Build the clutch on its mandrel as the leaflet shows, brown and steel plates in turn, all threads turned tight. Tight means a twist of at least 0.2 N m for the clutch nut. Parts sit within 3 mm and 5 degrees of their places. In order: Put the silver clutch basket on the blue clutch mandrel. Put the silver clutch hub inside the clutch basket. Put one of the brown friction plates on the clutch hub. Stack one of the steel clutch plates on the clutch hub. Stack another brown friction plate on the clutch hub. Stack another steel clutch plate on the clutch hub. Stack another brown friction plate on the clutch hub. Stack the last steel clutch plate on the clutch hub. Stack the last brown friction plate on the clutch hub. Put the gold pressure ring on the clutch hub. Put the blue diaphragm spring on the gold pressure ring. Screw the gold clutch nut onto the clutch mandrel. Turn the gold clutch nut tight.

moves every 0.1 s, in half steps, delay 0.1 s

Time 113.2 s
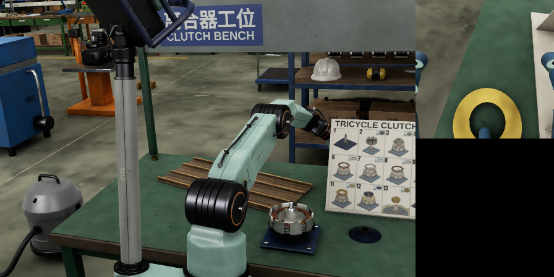C520 R627674654578561488457539419142t500418647i571541647m431540648e538613587

R457510511504506525500
R456510510504508525500m498501499
R455510507504508525500
R454512506506508526500
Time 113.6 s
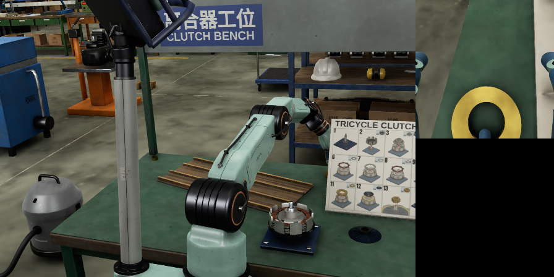C520 R619676656567573487448534422142t500418647i571541647m429541646e537614588

R452512505507508525500
R453514503505508524500
R456512503505506524500
R460512501505506521500
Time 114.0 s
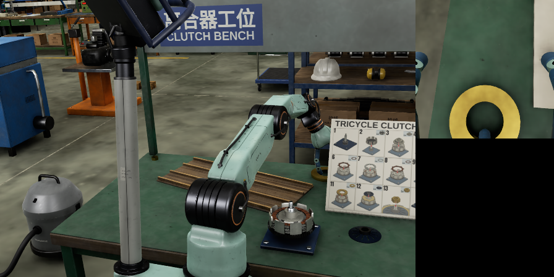C520 R607680657550586487437526427142t500418647i571541647m429541646e536614589

R467508498505506516500
R474506498503504512500
R483504500503504510500
R496496499502502511500m500501500
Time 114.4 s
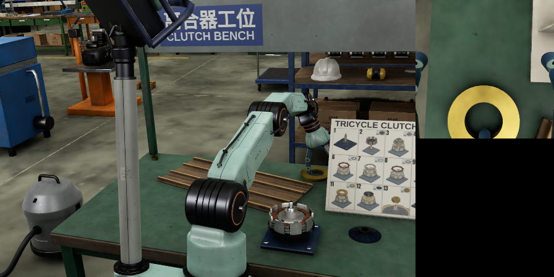C520 R599682657538592489431520430142t500418647i571541647m429541646e536611588

R507486497504500515500t500506500i495497500m506497500
R503488500506500519500t500509501i495498502m505497502
R490492503508500523500t500512503i485491505m516491505
R467502511509500529500t500502499i497498499m503498499
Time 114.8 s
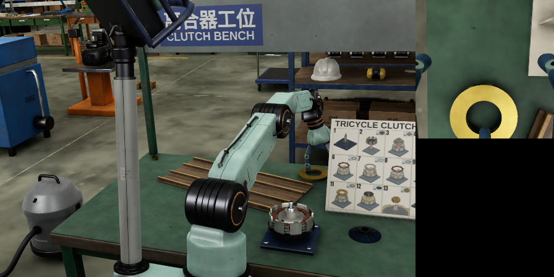C520 R598680657528596491429515432139t500423647i567539647m433539647e539613587

R447508519509500531500t500499498i501500498m499500498
R444516519509500529500t500498498i503502497m497502497
R455516514508500526500t500502500i499500499m500500499
R475510507505500516500t500511502i486492502m514492502
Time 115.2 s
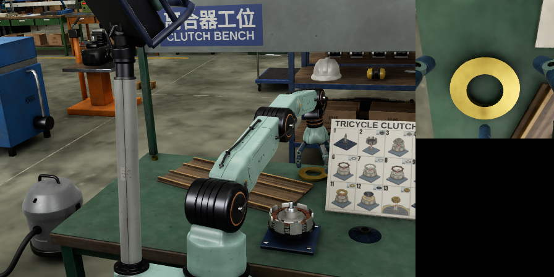C520 R590681660510599497427505432130t500426647i563536648m437536647e540615587

R492504501t500502500i499499500m501499500
Rt500507500i493496501m508495501
Rt500496498i506503498m494503498
R502502501t500496499
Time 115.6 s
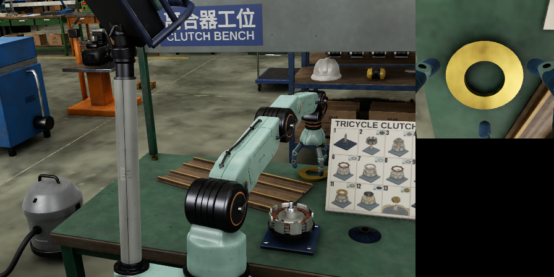C520 R585683662501600500427501432116t500433647i557533648m444532648e541615587

R502516501
R501528498
R501530498i501501500m499501500
R500524500
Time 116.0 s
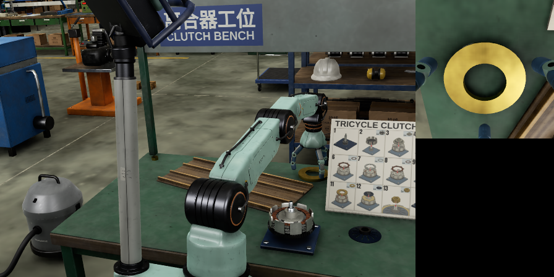C520 R585686662500600500427500432126t500429646i561535646m439535646e541616587

R500514500
hold
hold
Rt500506500i495498500m505497500
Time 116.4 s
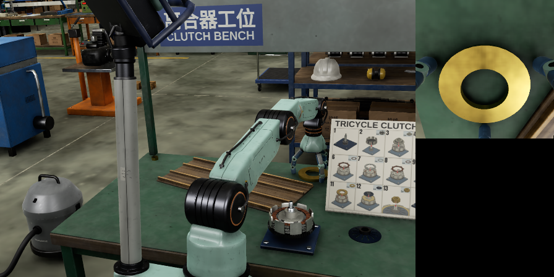C520 R585690662501600500427500432127t500429646i562536647m438536646e541617587

hold
Ri496497500m505497500
Rt500502500i496497500m505497500
Ri496497500m505497500
